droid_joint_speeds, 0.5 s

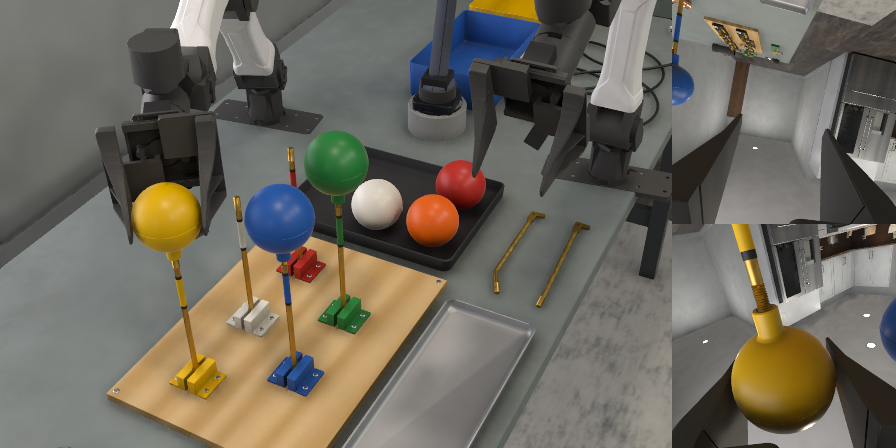R joints 15 37 70 -18 76 0, 696 -87 258, 87 48 1, -48 87 1, 75. L joints 9 -6 101 19 91 1, 501 232 268, 91 -13 -40, 14 99 -1, 75. Camera 1339 393 842, -73 -32 -60, -37 93 -4

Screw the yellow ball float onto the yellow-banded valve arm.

[-0.02, -0.17, 0.24, -0.04, 0.00, 0.00, 0.01, 0.00, 0.00, 0.00, 0.00, 0.00, 0.00, 0.00]
